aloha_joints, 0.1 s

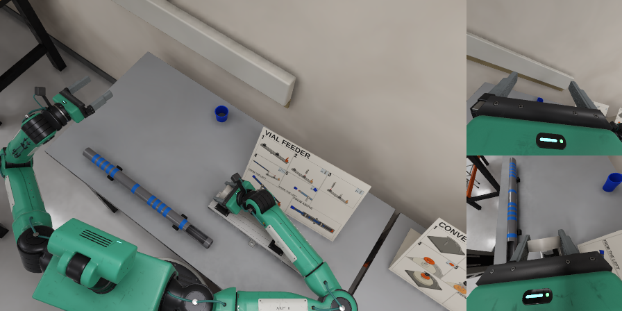R joints 87 76 -84 132 -73 49 -21, 461 -195 177, 22 69 -69, 95 -31 0, 59. L joints 64 47 -14 130 54 -76 -131, 556 242 483, 91 -40 -7, -37 -89 27, 110. Torso joints 584. Base. Camera 17 -361 1517, 40 12 -91, 31 -95 1
[1.112, 0.828, -0.248, 2.277, 0.945, -1.327, -2.291, 1.00, 1.526, 1.319, -1.462, 2.297, -1.270, 0.857, -0.369, 0.53, 0.584, 0.000, 0.000, 0.000]

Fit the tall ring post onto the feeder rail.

[1.112, 0.828, -0.248, 2.277, 0.945, -1.327, -2.291, 1.00, 1.526, 1.316, -1.461, 2.295, -1.270, 0.858, -0.367, 0.82, 0.584, 0.000, 0.000, 0.000]
